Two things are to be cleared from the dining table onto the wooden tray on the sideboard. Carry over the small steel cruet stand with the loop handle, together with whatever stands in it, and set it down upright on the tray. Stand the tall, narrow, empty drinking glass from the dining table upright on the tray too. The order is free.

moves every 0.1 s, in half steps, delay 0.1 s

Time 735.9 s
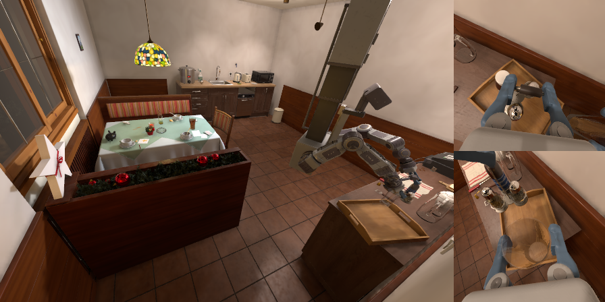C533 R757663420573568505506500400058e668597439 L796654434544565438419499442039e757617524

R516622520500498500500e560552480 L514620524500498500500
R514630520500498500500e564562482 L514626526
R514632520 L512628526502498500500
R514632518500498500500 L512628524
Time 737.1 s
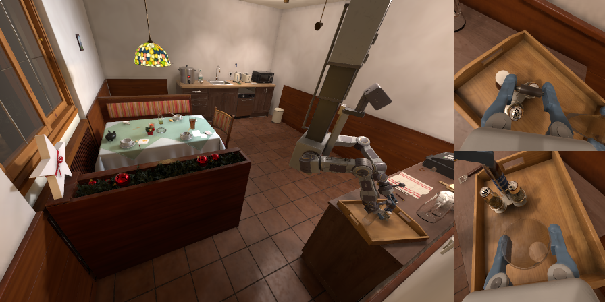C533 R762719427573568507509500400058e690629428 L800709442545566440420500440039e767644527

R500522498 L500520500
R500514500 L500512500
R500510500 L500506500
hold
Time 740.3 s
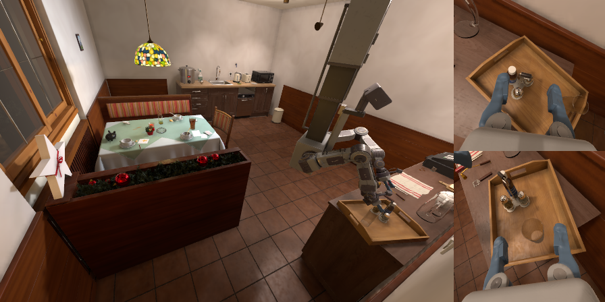C533 R749698425573568507509500400072e677609429 L792688453545566440420500440060e767631541

hold
hold
hold
hold
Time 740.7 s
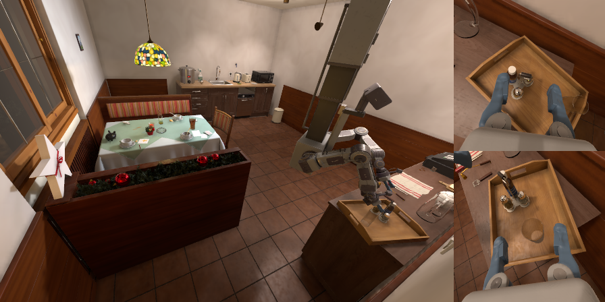C533 R749698425573568507509500400072e677609429 L792689453545566440420500440060e767631541

hold
hold
hold
hold
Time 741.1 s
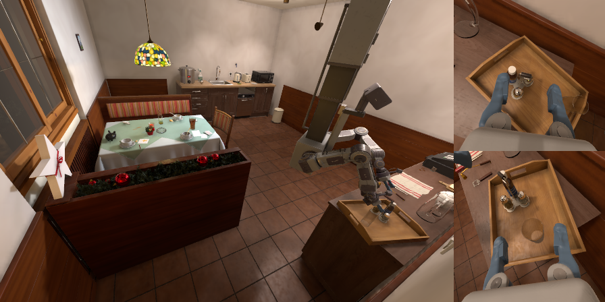C533 R749698425573568507509500400072e677609429 L792689453545566440420500440060e767631541

done
